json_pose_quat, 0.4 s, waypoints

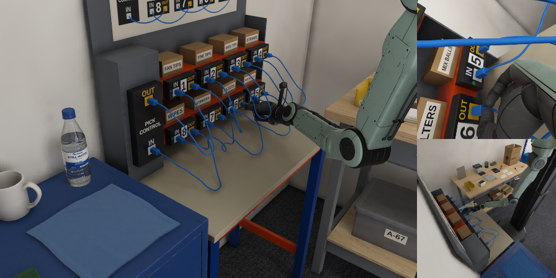R 710 -238 96, 94 31 -15, 22 -88 -42, 0, tips 22 46 127, 25 68 129, 8 53 80, -13 49 72. Base. Camera -176 830 714, 63 -61 -48, -69 -72 2
{"arm": {"position": [0.710, -0.238, 0.096], "rotation": [0.240, -0.756, 0.046, -0.607], "gripper": 0.000, "thumb": [0.022, 0.046, 0.127], "index": [0.025, 0.068, 0.129], "middle": [0.008, 0.053, 0.080], "ring": [-0.013, 0.049, 0.072]}, "base": [0.000, 0.000, 0.000]}

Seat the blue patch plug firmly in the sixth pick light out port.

{"arm": {"position": [0.709, -0.237, 0.097], "rotation": [0.241, -0.757, 0.044, -0.606], "gripper": 0.017, "thumb": [0.023, 0.032, 0.129], "index": [0.023, 0.082, 0.131], "middle": [0.008, 0.052, 0.089], "ring": [-0.013, 0.048, 0.080]}}
